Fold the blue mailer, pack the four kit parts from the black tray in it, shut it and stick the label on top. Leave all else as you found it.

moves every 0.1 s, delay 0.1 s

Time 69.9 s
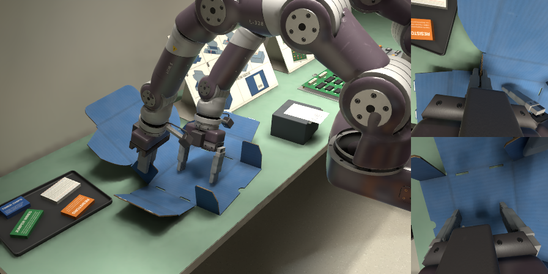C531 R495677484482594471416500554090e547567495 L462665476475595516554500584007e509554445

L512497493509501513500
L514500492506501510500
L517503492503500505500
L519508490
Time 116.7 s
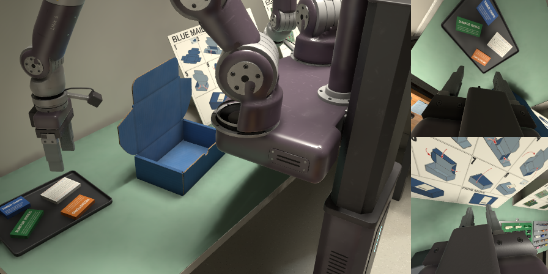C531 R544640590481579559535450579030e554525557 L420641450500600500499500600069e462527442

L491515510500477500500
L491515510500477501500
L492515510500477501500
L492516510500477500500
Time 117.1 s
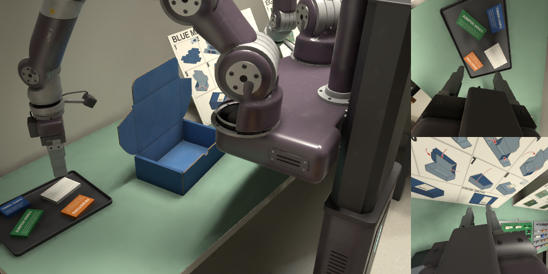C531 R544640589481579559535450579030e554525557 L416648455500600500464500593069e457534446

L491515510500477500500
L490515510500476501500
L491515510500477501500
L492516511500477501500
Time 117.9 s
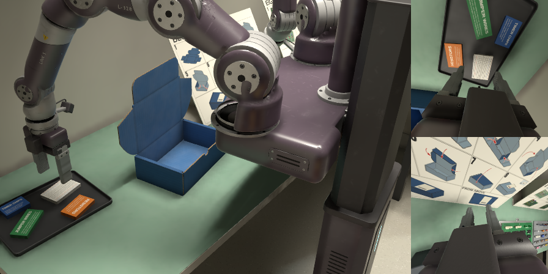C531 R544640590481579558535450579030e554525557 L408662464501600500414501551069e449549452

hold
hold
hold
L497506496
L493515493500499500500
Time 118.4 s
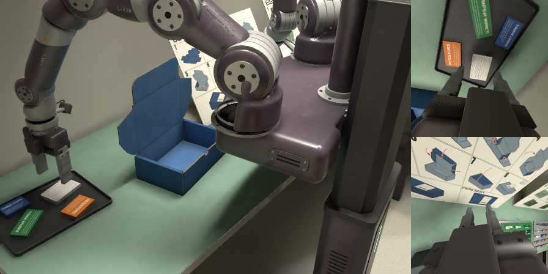C531 R544640589481579559535450579030e554525557 L408662464500600500413500548069e449550452

L494523494
L498527497
L500523498
L501515499
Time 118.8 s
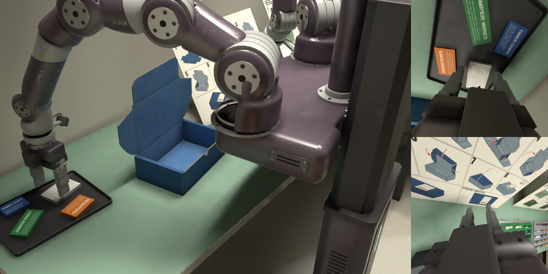C531 R544640589481579559535450579030e554525557 L406672462500600500412501548069e446559452

L501507500
hold
hold
L501498499501500500497
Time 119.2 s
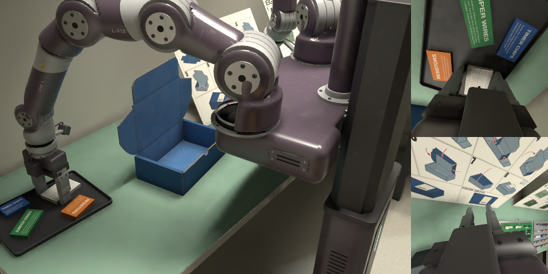C531 R544640589481579559535450579030e554525557 L406676462500600500412500548069e445563452

hold
L501499499500500500497
hold
L500499500500500500497
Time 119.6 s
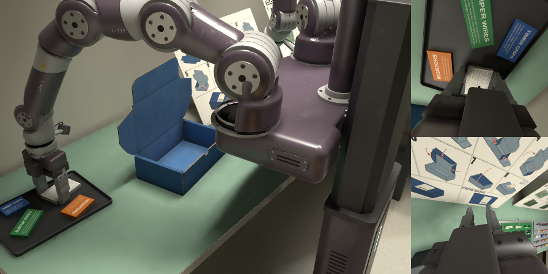C531 R544640589481579559535450579030e554525557 L406676462500600500412500548063e445562451

hold
L501499500500500500497
hold
L501499499500500500497
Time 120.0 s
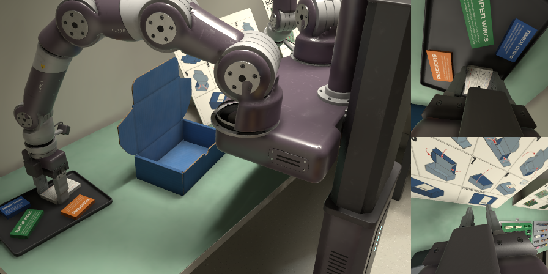C531 R544640589481579559535450579030e554525557 L406676462500600500412500548057e445562452

hold
L500499500500500501497
hold
L501498499500500500500
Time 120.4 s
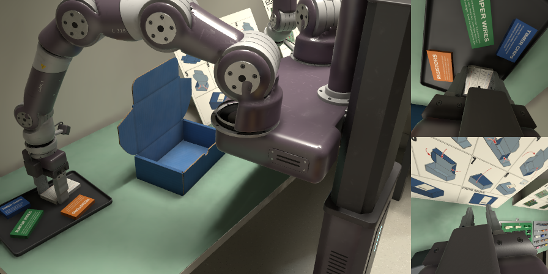C531 R544640589481579559535450579030e554525557 L406676462500600500412500548054e445562452

L501490499
L503480499500500500497
L513469495
L525463489
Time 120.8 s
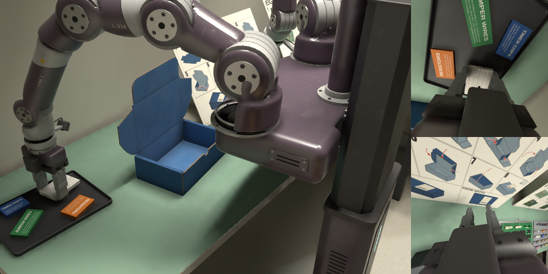C531 R544640589481579559535450579030e554525557 L406672462500600500412500548054e446558451

L539469483
L550479479500501499500
L554484478
L555485478
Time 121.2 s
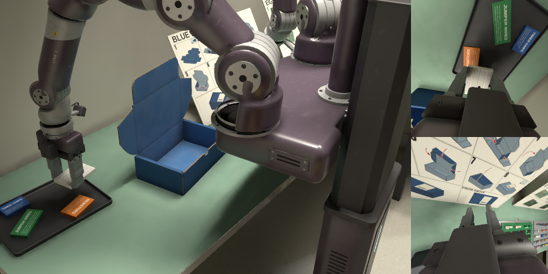C531 R544640589481579559535450579030e554525557 L422659456499600500412499548054e454541447

L556486480500500499500
L556487486500501499500
L554490504
L550494524
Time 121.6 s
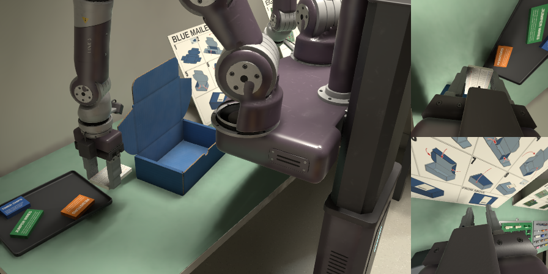C531 R544640589481579559535450579030e554525557 L445653448499600500413499549054e464529443

L543498538
L537500546500501499500
L533501549
L532500550
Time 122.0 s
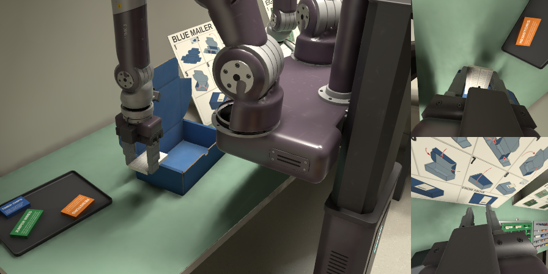C531 R544640590481579559535450579030e554525557 L464652463499600500413499550054e473526457

L533499551
L531498551
L531498550500501500500
L529498548
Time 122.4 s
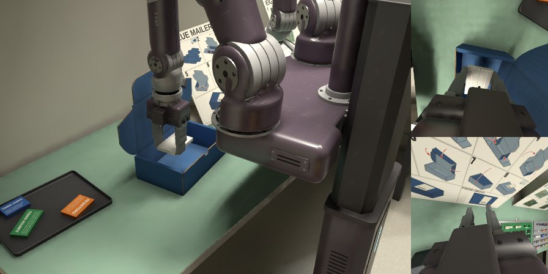C531 R544640590481579559535450579030e554525557 L479653484500600500413500550054e484527477

L522498538
L514497526
L506497513
hold
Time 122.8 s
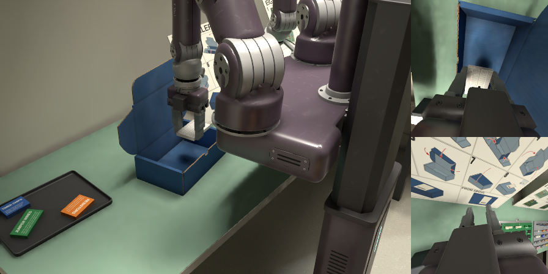C531 R544641590481579558535450579030e554525557 L489653500500600499414500551054e494527488

hold
hold
hold
L501510499501500500500
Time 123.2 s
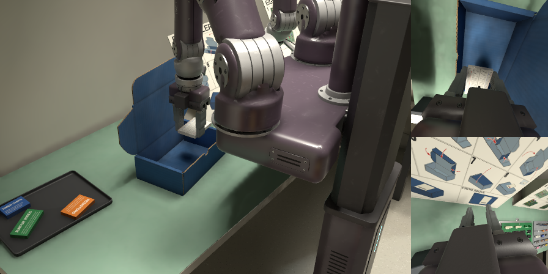C531 R544640590481579558535450579030e554525557 L489653501500600500414500551054e495527489

L500521499
L499531499
L499537499
L500536499
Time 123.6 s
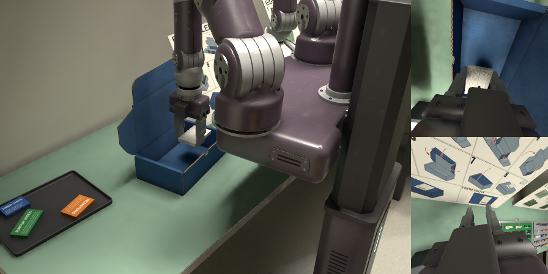C531 R544640590481579558535450579030e554525557 L489662501500600500414500551054e492535494

L501530499501501500500
L501520499501501500500
L500513498
L500506499
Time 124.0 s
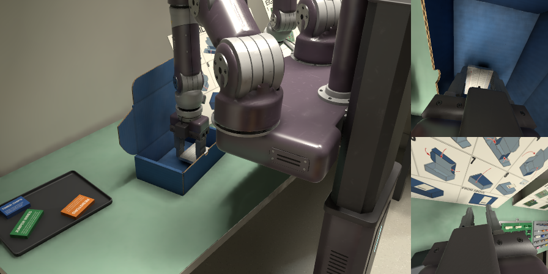C531 R544640590481579558535450579030e554525557 L489675502500600500414500551054e490548500

hold
L500501499
hold
L500501499500500500510
hold
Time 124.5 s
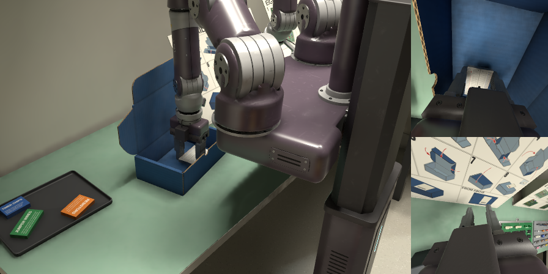C531 R544640590481579558535450579030e554525558 L489677502500600501414500551054e489550500

hold
hold
L500498499
L500489499
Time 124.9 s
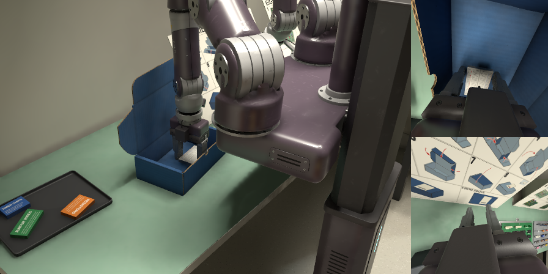C531 R544640590481579558535450579030e554525557 L489677502500600500414500551064e489550500

L500477499
L501461498
L499449496
L492452485499498500500
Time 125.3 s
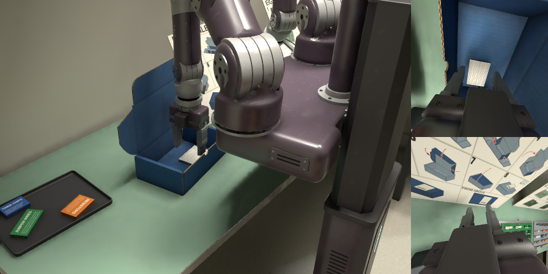C531 R544640590481579558535450579030e554525557 L489664502500600501414499551064e491540496

L484462473499496499500
L475479460500494499500
L468494451500493499500
L466501447500493499500
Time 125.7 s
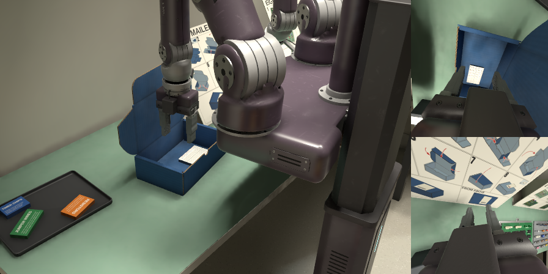C531 R544640590481579558535450579030e554525557 L480651488499600501411499545064e487525482

L466501447500493499500
L466500448500493500500
L465499448499492501500
L465499448499492501500
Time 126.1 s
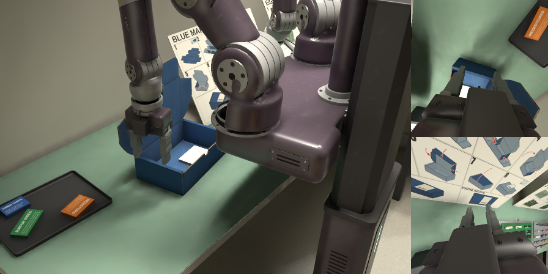C531 R544640590481579558535450579030e554525558 L465652466501600501407500536064e470525465

L464500449499493500500
L459502455499493500500
L451503464500493500500
L443506476501494500500
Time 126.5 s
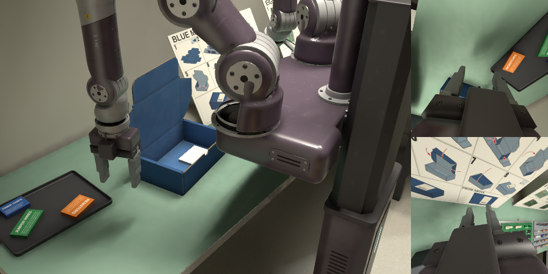C531 R544640589481579558535450579030e554525558 L449653445501600500403501525064e459527445

L440510486500494501500
L440513492499495501500
L439513496499496501500
L440512497499496501500
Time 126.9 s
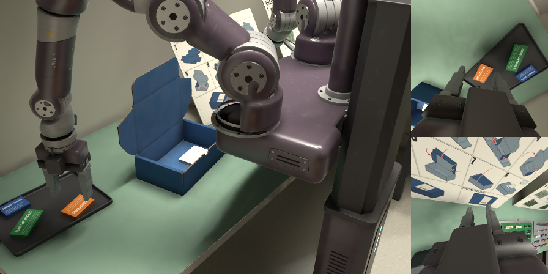C531 R544640589481579558535450579030e554525557 L422658440501600501401501517064e451535437

L443511496499495501500
L457509497
L472506498500498502500
L487502499
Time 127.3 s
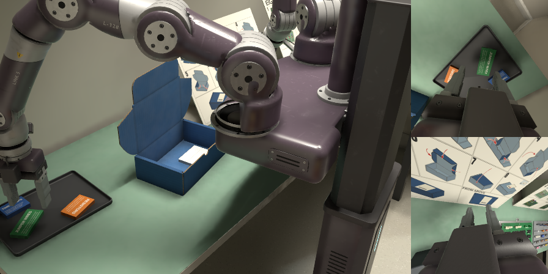C531 R544640589481579559535450579030e554525557 L401662439501600500401501512064e444549436

Le502508499
L500499500e503506499
L500500500500500500500
hold
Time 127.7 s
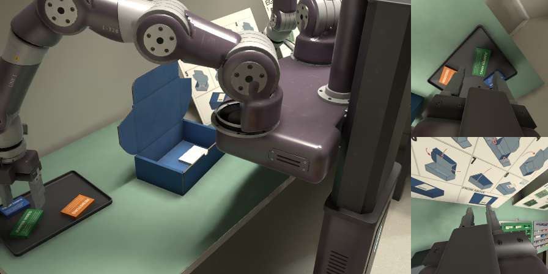C531 R544640589481579559535450579030e554525557 L399663438500600500401500511064e443551436

hold
L501508499500500500492
L500517499
L499523499
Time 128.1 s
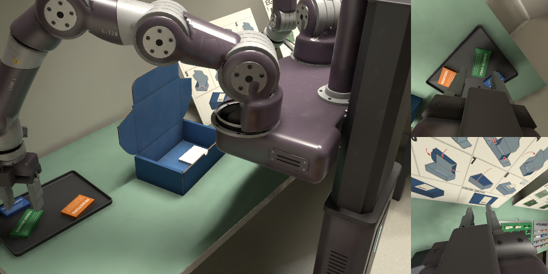C531 R544640589481579559535450579030e554525557 L399666438501600500401501511056e442553436

L499524499500501501500
L500520499
L501513499
L501506500
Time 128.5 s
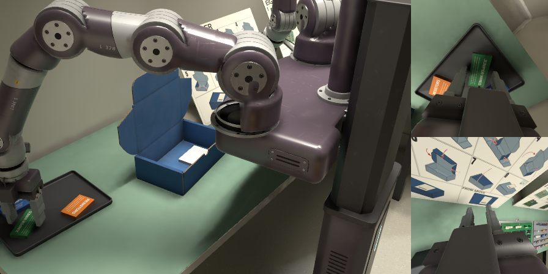C531 R544640589481579559535450579030e554525557 L398675438500600500401500512056e440562436

hold
hold
hold
hold
L501499500500500500497
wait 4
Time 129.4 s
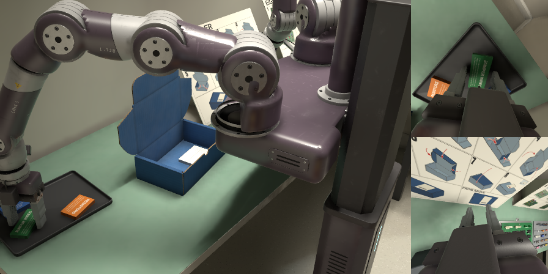C531 R544640589481579559535450579030e554525557 L398676438500600500401500512056e440563436

L501499499500500500497
hold
L501499500500500500497
hold
